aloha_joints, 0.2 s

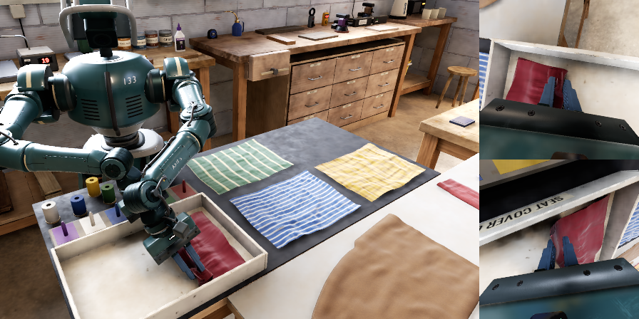R joints 85 10 -91 81 -96 62 -125, 505 101 38, 16 41 -90, -32 88 34, 16. L joints 90 4 -103 42 69 -86 -124, 662 156 38, 26 43 -86, 32 -88 -35, 17. Torso joints 290. Base. Camera 1233 86 651, -83 25 -50, 28 96 2
[1.566, 0.065, -1.793, 0.726, 1.211, -1.498, -2.157, 0.16, 1.485, 0.168, -1.584, 1.411, -1.672, 1.078, -2.188, 0.14, 0.290, 0.000, 0.000, 0.000]

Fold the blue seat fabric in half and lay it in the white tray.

[1.566, 0.061, -1.792, 0.714, 1.211, -1.497, -2.163, 0.26, 1.486, 0.168, -1.583, 1.412, -1.671, 1.079, -2.188, 0.25, 0.290, 0.000, 0.000, 0.000]
